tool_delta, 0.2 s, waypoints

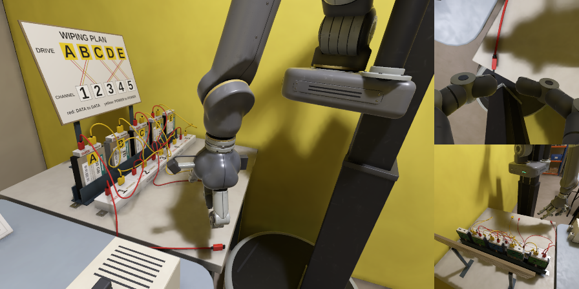R 13 346 406, -3 100 7, -24 -7 97, 20, tips 0 -23 158, 30 122 159, 0 21 160, -30 122 159. Base. Camera 454, 3 39 92, 100 -8 0

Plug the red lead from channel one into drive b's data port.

R493490535500499509500t500500500i500503497m500501500r500504496 B500500500
